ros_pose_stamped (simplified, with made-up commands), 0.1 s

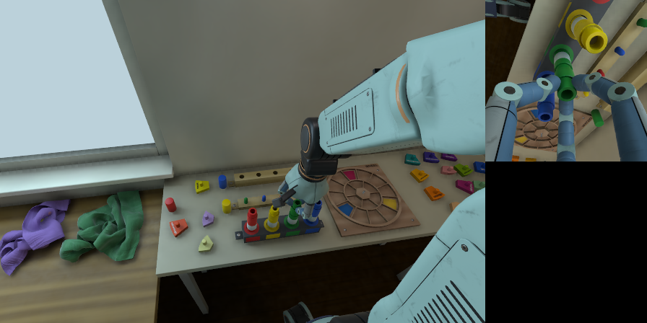R 268 -107 138, 10 -4 -99, 94 -33 11, 15, tips 0 -15 146, 14 8 146, -13 8 146. Base. Camera 44 173 661, 59 -32 -74, -47 -88 0
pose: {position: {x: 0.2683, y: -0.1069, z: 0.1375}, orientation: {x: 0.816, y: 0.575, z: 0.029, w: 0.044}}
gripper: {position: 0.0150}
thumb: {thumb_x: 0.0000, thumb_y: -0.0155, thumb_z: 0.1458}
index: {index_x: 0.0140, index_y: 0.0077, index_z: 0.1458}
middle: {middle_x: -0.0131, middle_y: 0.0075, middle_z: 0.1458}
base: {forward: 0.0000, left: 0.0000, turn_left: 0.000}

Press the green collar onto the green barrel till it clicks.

pose: {position: {x: 0.2688, y: -0.1072, z: 0.1335}, orientation: {x: 0.816, y: 0.575, z: 0.029, w: 0.045}}
gripper: {position: 0.0001}
thumb: {thumb_x: 0.0000, thumb_y: 0.0000, thumb_z: 0.1376}
index: {index_x: -0.0067, index_y: -0.0034, index_z: 0.1328}
middle: {middle_x: 0.0068, middle_y: -0.0038, middle_z: 0.1327}
base: {forward: -0.0001, left: 0.0001, turn_left: 0.000}
